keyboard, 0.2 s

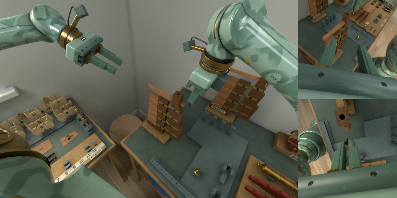R 140 280 278, -10 99 9, 68 0 74, 7. L -106 209 355, 85 49 -19, -22 0 -98, 41. Base. Camera 608, 0 71 70, 100 0 0

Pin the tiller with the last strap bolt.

R> a5 f2 w6 x7
